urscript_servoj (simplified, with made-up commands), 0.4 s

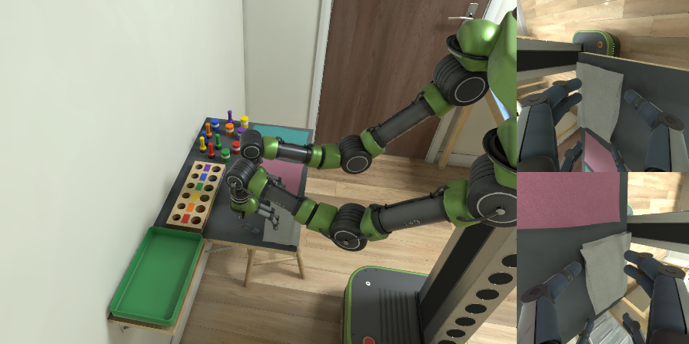R joints -14 38 68 -1 -102 -166, 592 -73 51, -59 0 -81, -81 0 59, 61, tips 0 -40 145, 12 38 147, -12 38 147. L joints -15 39 67 -1 -102 -166, 593 68 51, -59 0 -81, 81 0 -59, 61, tips 0 40 146, 12 -38 147, -12 -38 147. Torso joints 506. Base. Camera 466 843 1045, 14 -71 -69, -98 -19 0
right: servoj([-0.2474, 0.6674, 1.1868, -0.0162, -1.7848, -2.8991])
right: rq_move(131)
right: set_thumb([0.000, -0.040, 0.145])
right: set_index([0.012, 0.038, 0.147])
right: set_middle([-0.012, 0.038, 0.147])
left: servoj([-0.2567, 0.6734, 1.1754, -0.0196, -1.7799, -2.8931])
left: rq_move(132)
left: set_thumb([0.000, 0.040, 0.146])
left: set_index([0.012, -0.038, 0.147])
left: set_middle([-0.012, -0.038, 0.147])
set_torso([0.506])
set_base([0.000, 0.000, 0.0000])

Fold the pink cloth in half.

right: servoj([-0.2688, 0.5421, 1.5043, -0.0851, -1.7330, -2.9007])
right: rq_move(132)
right: set_thumb([0.000, -0.039, 0.145])
right: set_index([0.012, 0.039, 0.147])
left: servoj([-0.2813, 0.5485, 1.4921, -0.0883, -1.7277, -2.8912])
left: rq_move(133)
